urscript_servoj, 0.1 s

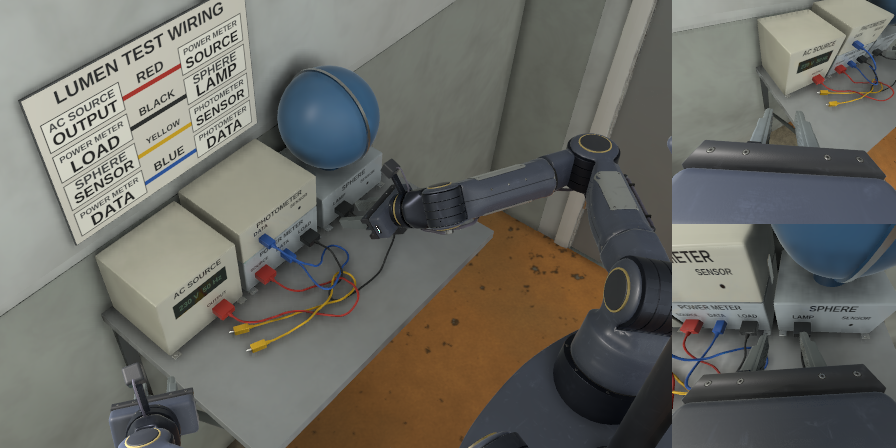R joints 47 82 77 113 35 -66 67, 601 -139 75, 81 11 -58, 13 -99 0, 45. L joints 72 31 48 96 23 35 87, 535 384 159, 67 -47 -57, -57 -82 0, 31. Torso joints 526. Base. Camera -38 630 1138, 45 -50 -74, -75 -67 0
servoj([0.8178, 1.4289, 1.3407, 1.9669, 0.6059, -1.1541, 1.1768]) # right
rq_move(151) # right
servoj([1.2605, 0.5421, 0.8458, 1.6733, 0.3950, 0.6109, 1.5270]) # left
rq_move(183) # left
set_torso([0.526])
set_base([0.000, 0.000, 0.0000])

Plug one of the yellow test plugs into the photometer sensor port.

servoj([0.8055, 1.4176, 1.3602, 2.0345, 0.6728, -1.1053, 1.0978]) # right
servoj([1.2597, 0.5439, 0.8449, 1.6733, 0.3943, 0.6092, 1.5265]) # left
set_base([0.000, 0.000, -0.0002])
